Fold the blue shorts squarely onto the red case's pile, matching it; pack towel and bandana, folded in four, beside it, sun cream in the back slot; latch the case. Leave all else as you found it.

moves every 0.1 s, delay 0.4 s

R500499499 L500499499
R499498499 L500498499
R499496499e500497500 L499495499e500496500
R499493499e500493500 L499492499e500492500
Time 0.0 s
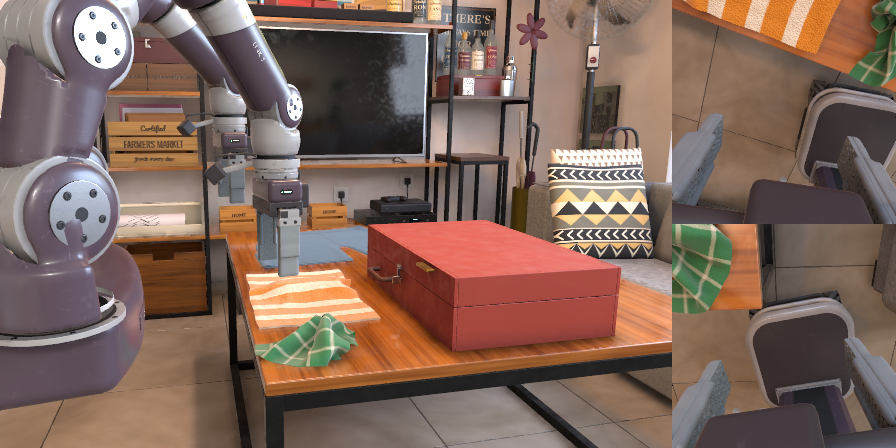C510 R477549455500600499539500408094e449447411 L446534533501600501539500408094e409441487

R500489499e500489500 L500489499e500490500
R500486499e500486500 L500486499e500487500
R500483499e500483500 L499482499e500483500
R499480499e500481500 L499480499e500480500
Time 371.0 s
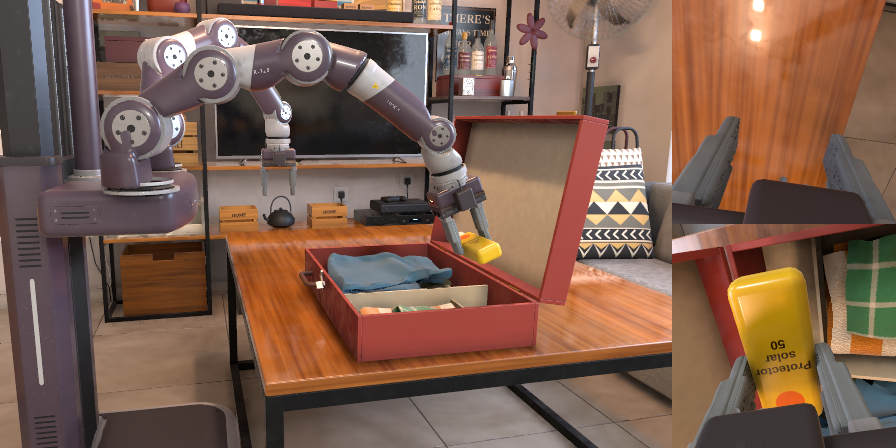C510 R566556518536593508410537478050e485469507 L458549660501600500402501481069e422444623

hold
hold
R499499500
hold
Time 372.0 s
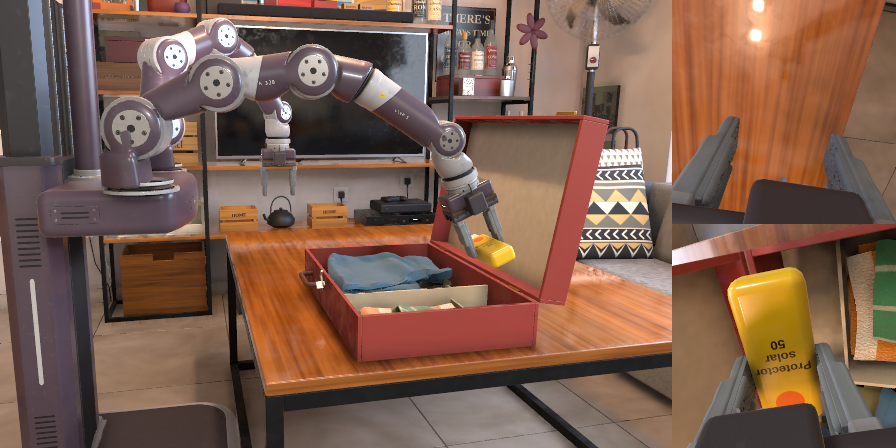C510 R572557518540591508411540480050e487474508 L458549660501600500402501481069e422444623

R499515500e501517499 L500516500e501518501
R499522500e501522500 L500522500e502522502
R499521500e501522500 L499522500e502521502
R499519499e500521499 L499519499e501520500
R499516499e500519499 L499516499e500519499
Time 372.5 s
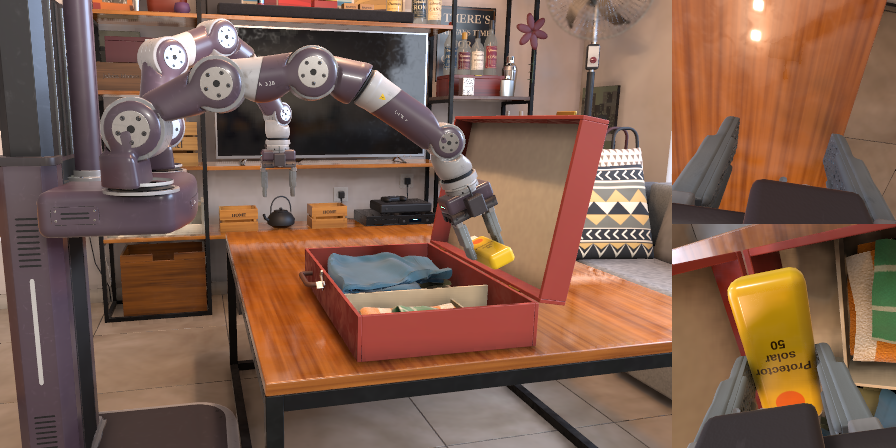C510 R572559518540591508411540480050e487476508 L458550659501600500402501481069e422446623

R499512500e500516499 L499512499e499517498
R500504500e500510500 L499505500
hold
hold
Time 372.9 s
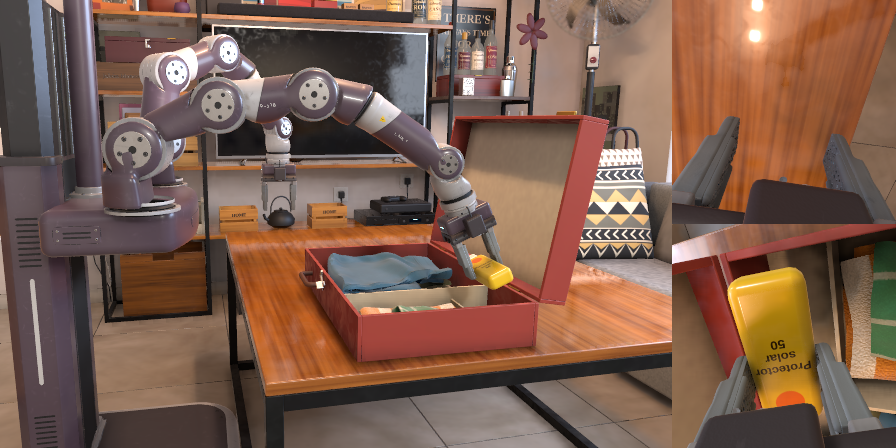C510 R572569519540591508411540480050e487485508 L458560660501600500402501481069e422455624

hold
hold
R500506500501500500500
R501513500
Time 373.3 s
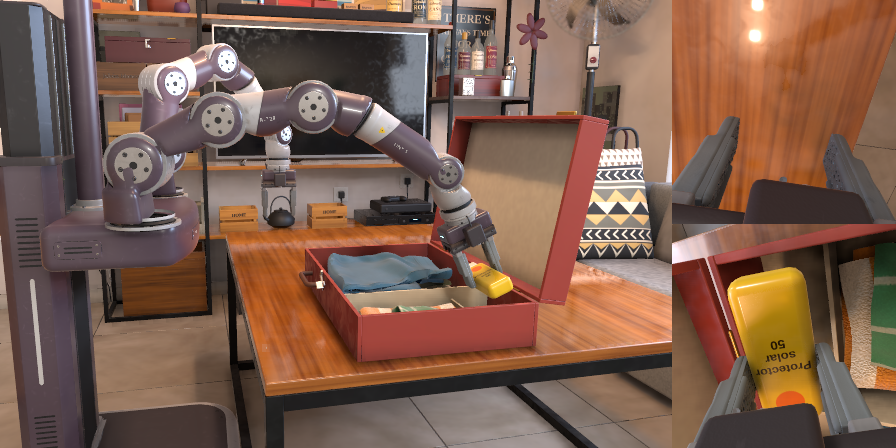C510 R572572519540591508411540480050e487489508 L458563660501600500402501481069e422459623

R502516499
R502515500
R502515500
R502514500
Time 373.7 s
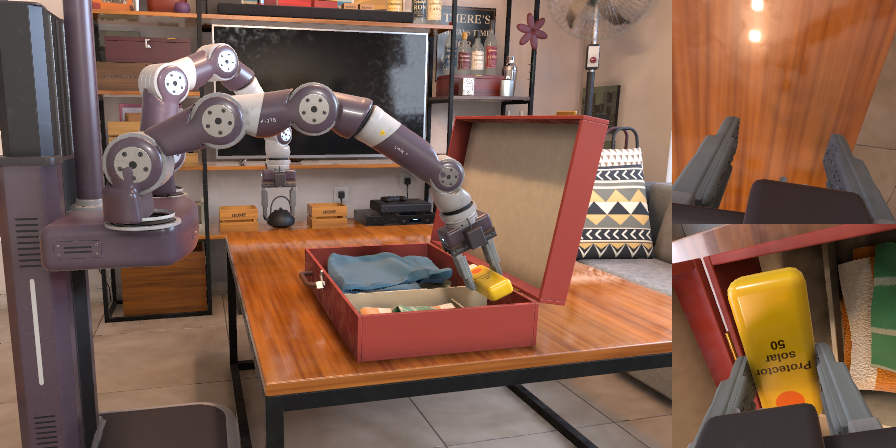C510 R572574519539592509410540481050e487490508 L458564660501600500402501481069e422459623

R500508499
hold
R499498500
hold
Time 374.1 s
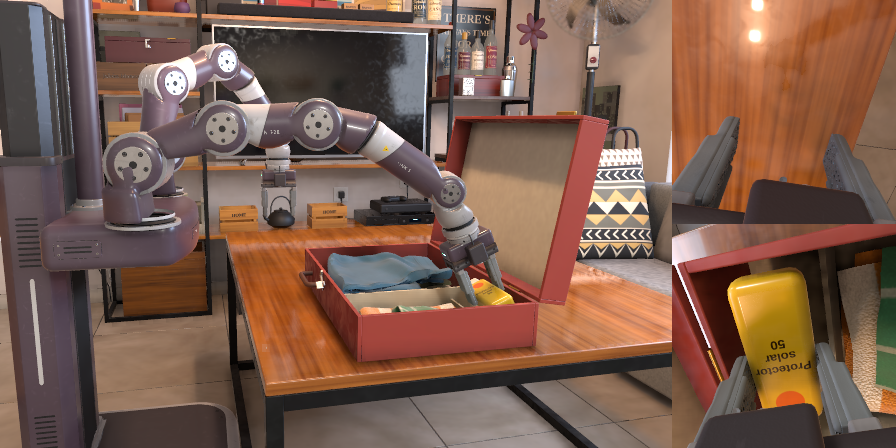C510 R573582519539592509410540481050e489497508 L458564660501600500402501481069e422459623

R499499500
R500502500
R502506500
R502507500
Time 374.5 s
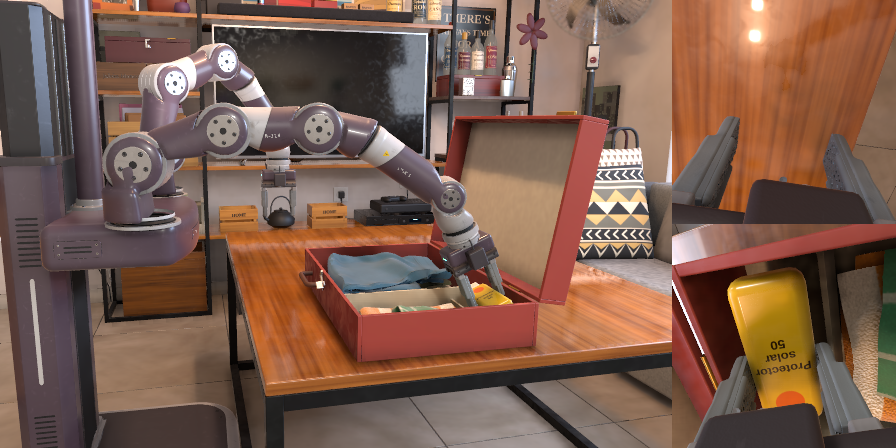C510 R573583519539591509411540481050e489499508 L458564660501600500402501481069e422459623

R502507500
R502507501
R502507501
R502508500
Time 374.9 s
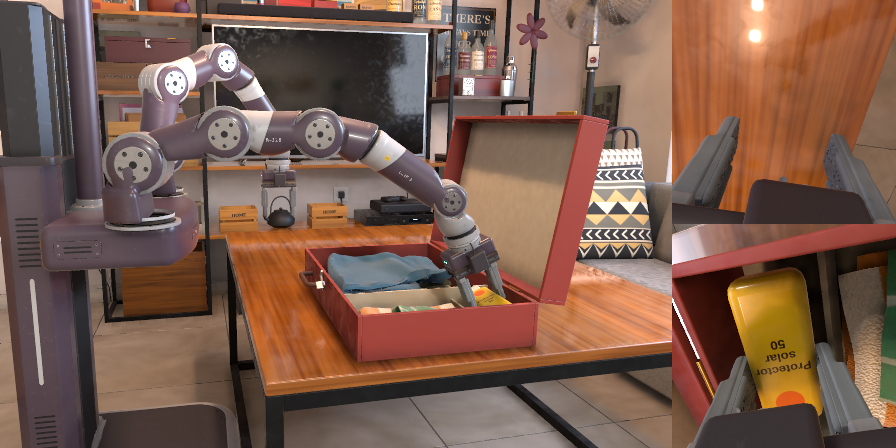C510 R574585519539592509410540481050e490501508 L458564660501600500402501481069e422459623

R502508500
hold
hold
hold
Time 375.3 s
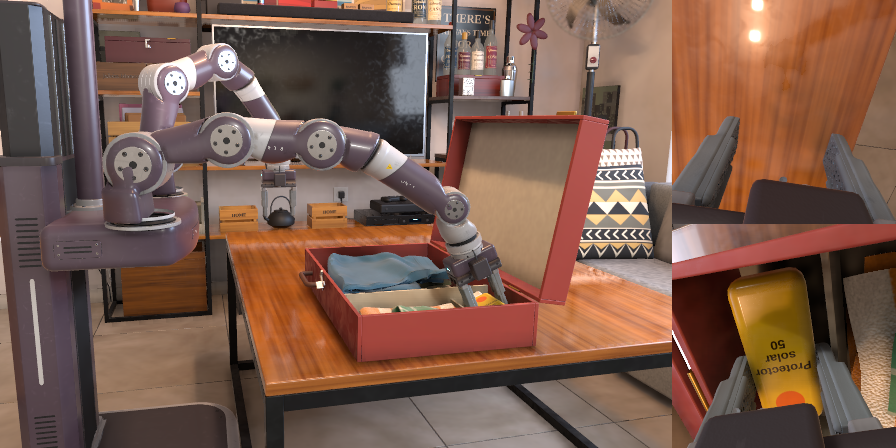C510 R576589519539592509411540481050e490505508 L458564660501600500402501481069e422459623

R499501500
R499502500501500499504
hold
R499502499500500500510
hold
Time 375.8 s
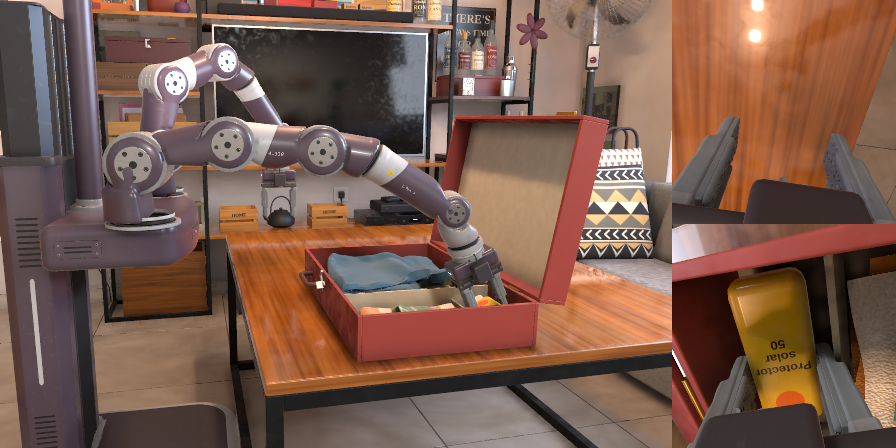C510 R576590519540591509411540481049e491508508 L458564660501600500402501481069e422459623

hold
hold
hold
R496504499500500501492
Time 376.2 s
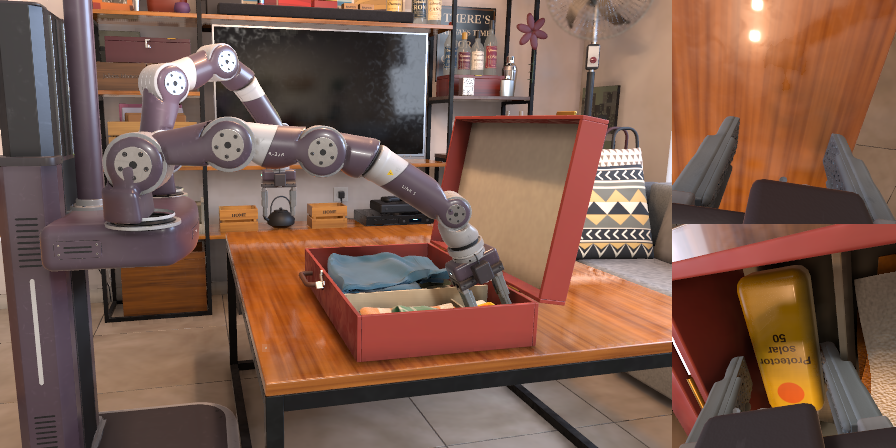C510 R577590520541591509411542480058e491509508 L458564660501600500402501481069e422459623

hold
hold
R498499499501500500506
hold
hold
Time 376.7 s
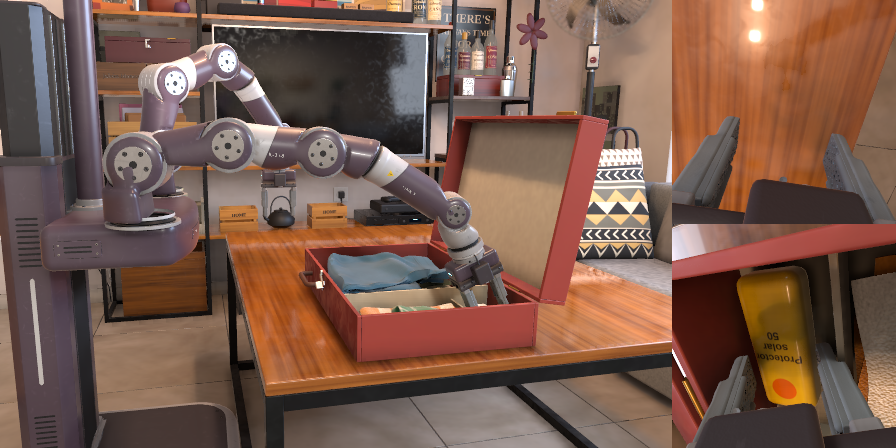C510 R576591520540591509411541480049e491509508 L458564660501600500402501481069e422459623

hold
hold
hold
hold
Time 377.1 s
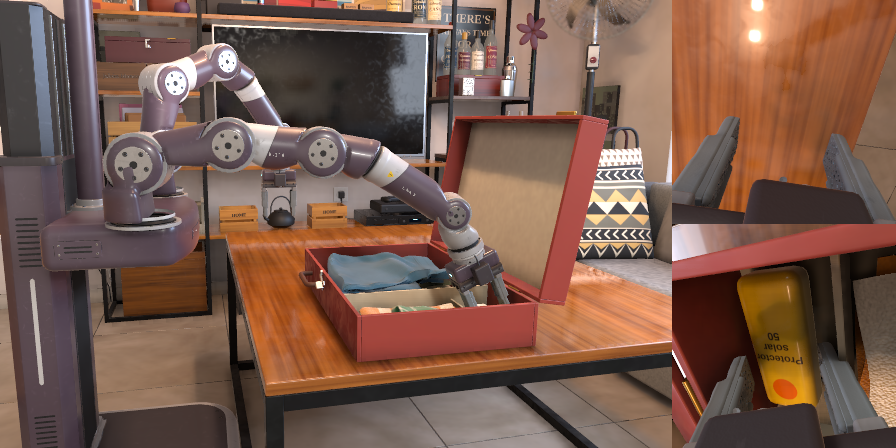C510 R577591520540591510411542480054e491509508 L458564660501600500402501481069e422459623

hold
R497499498
R496497498500501501496
R496495498
R497492499
R496488499
R494485498
R493483498
R493483498
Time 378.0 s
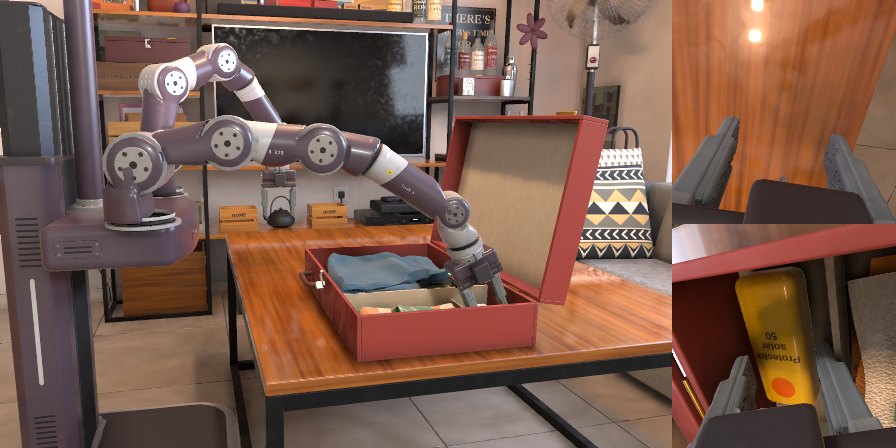C510 R576590519540591510411541481050e491508508 L458563660501600500402501481069e422459623

R493483498
R492483498500500500505
R488478501499500501500
R484473503499499502510
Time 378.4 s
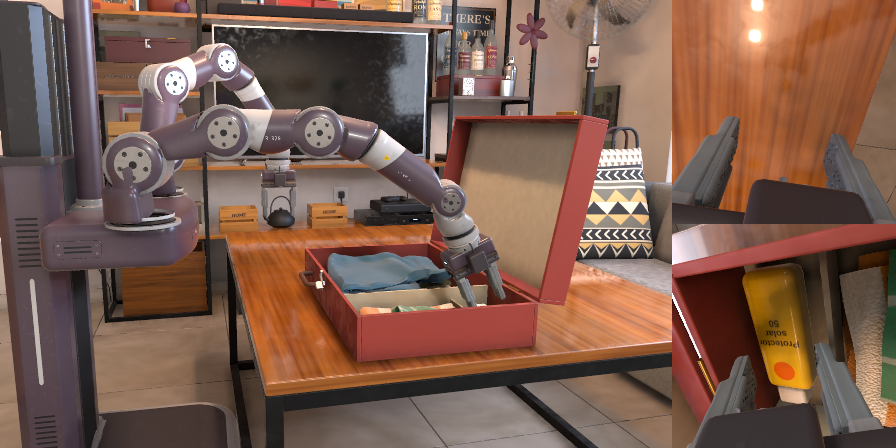C510 R574584519540591510411541481050e489500507 L458564660501600500402501481069e422459623

R482471505500500502500
R481470505500500502505
R481471505500500503500
R481471505500500503505
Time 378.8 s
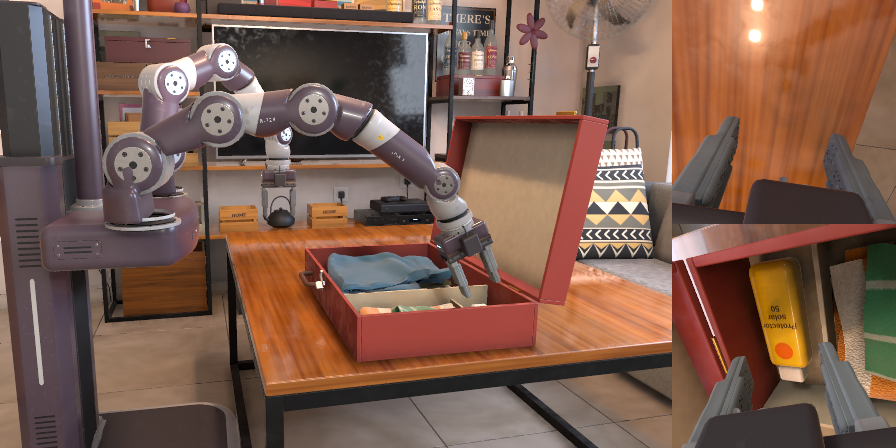C510 R569575519540591509411541480060e487490508 L458564660501600500402501481069e422459623

R482471505499500502500
R483473504499500502500
R489483503500500502500
R496493501
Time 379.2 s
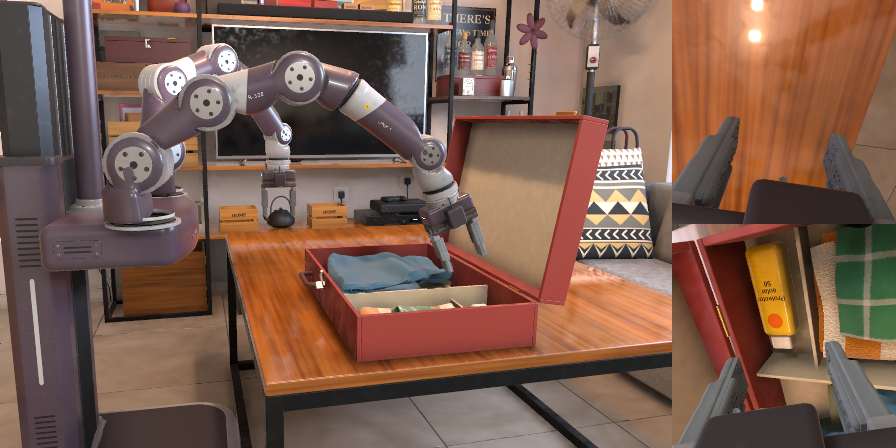C510 R561562521537592509410538480070e481477508 L458564660501600500402501481069e422459623

hold
hold
hold
R499496499 L499496499
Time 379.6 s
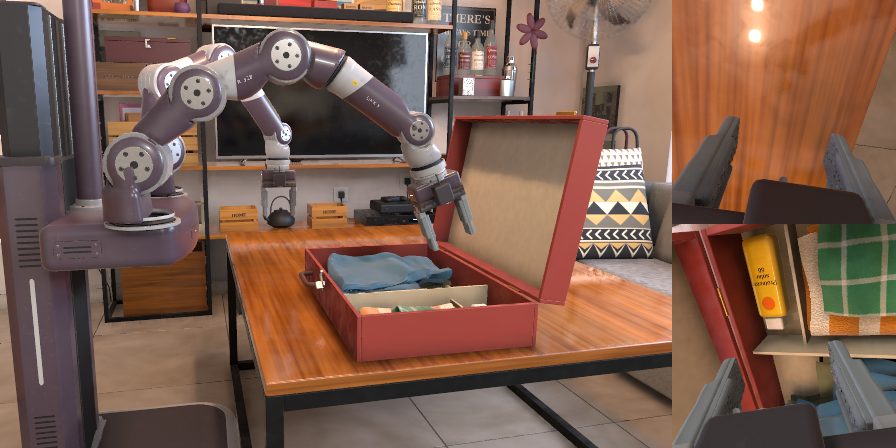C510 R556553523535593508409536480070e475468509 L458564660501600500402501481069e422459623

R500490499e501492500 L499490499e501491501
R500483499e502484500 L500484500e502483502
R499478500e501479500 L500479500e502479502
R499475500e500478500 L499475499e500477499
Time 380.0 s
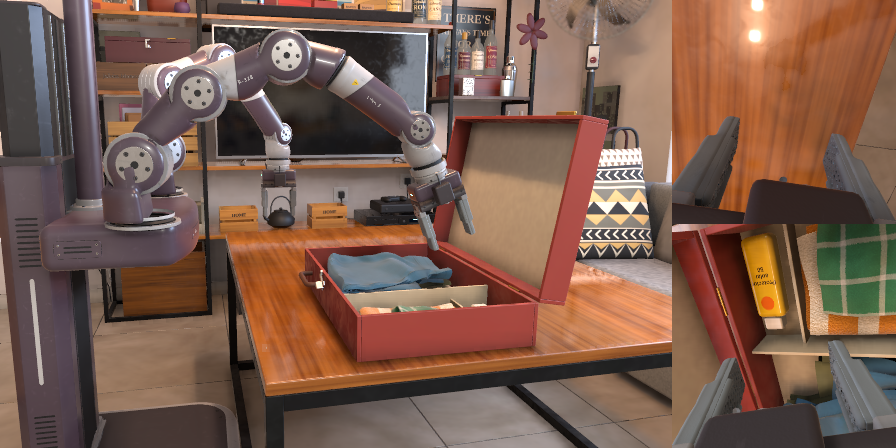C510 R556553523535593508409536480070e475468509 L458563660501600500402501481069e422459623

R499472499e499476500 L499471499e499475498
R499473499e500477500 L499473500e500476499
R499477500e501479500 L499477500e501479501
R500477500e501479500 L499478499e501479500
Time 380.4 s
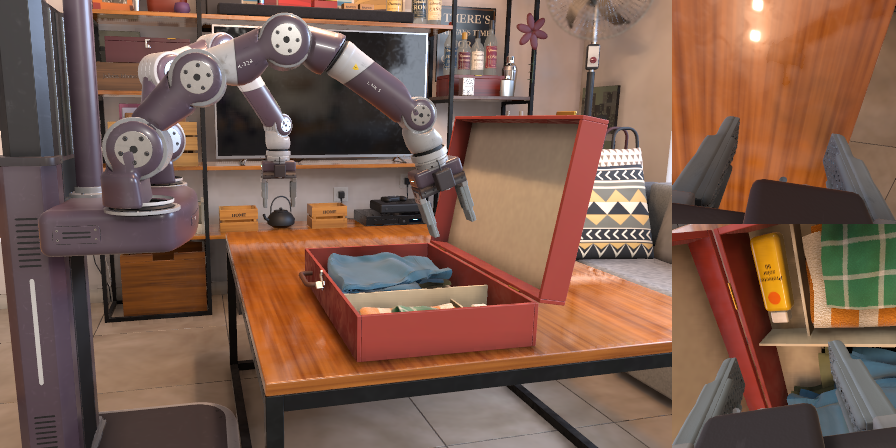C510 R556546523535593508409536480070e475461509 L458556660501600500402501481069e422453623

R499478499e501479500 L500477499e501479500
R499477499e501479500 L500477499e501479500
R499478499e501480500 L499478499e501479501
R499479500e501480500 L499479500e501479501
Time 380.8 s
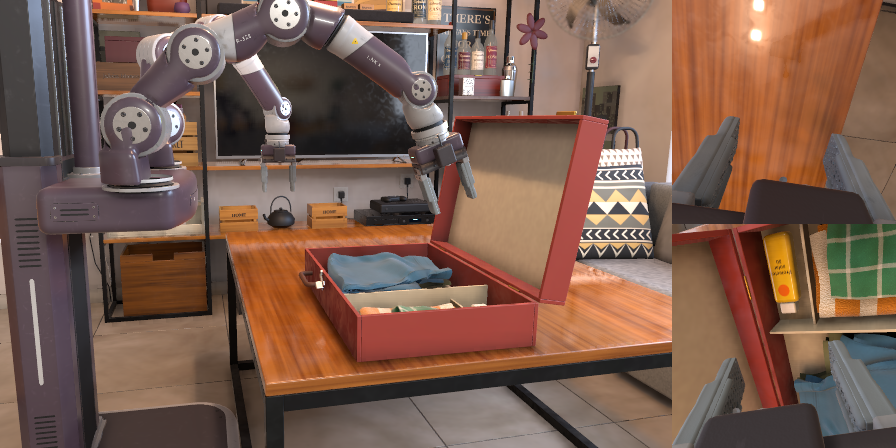C510 R556535523535593508409536480070e474451509 L458545660501600500402501481069e421442623

R499479500e501480500 L499479500e501480501
R499478499e501480500 L499478500e501479500
R499479499e501480500 L499479499e501480500
R499483499e502482500 L499483499e502482502
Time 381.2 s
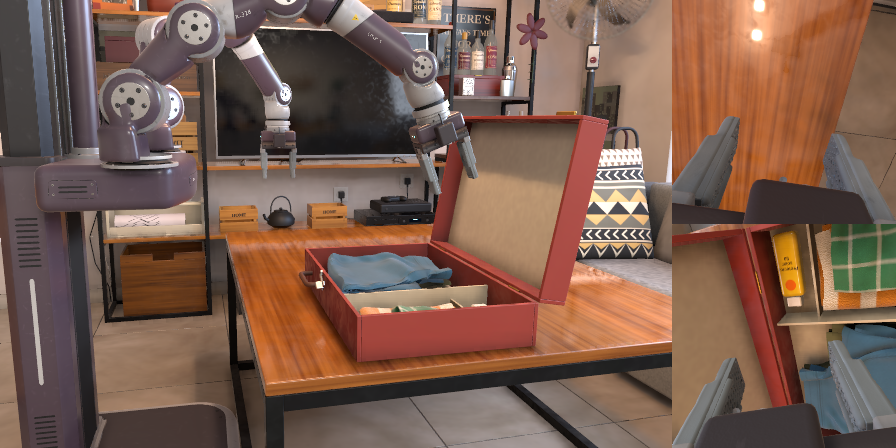C510 R556525523535593508409536480070e474441509 L458535659501600500402501481069e421432622

R499489500e503488501 L500489499e503487502
L500495500
hold
hold
